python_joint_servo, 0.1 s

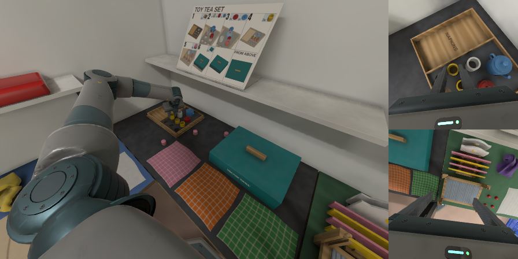R joints 141 61 -109 124 -56 98 -119, 410 -323 1147, 0 0 -100, 0 -100 0, 128. L joints 98 65 -121 87 -118 67 98, 633 662 818, 21 45 -87, 90 -43 0, 35. Torso joints 651. Base. Head 38 42. Camera 120 52 1382, 58 46 -67, 62 -79 0
right.servo_j([2.462, 1.071, -1.911, 2.172, -0.978, 1.717, -2.069])
right.gripper.move(0.128)
left.servo_j([1.709, 1.143, -2.116, 1.519, -2.061, 1.167, 1.707])
left.gripper.move(0.035)
torso.move(0.651)
base.move(0.000, 0.000, 0.000)
head.move(0.663, 0.733)

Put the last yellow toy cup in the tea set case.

left.servo_j([1.698, 1.142, -2.113, 1.516, -2.060, 1.158, 1.720])
left.gripper.move(0.030)
head.move(0.661, 0.733)
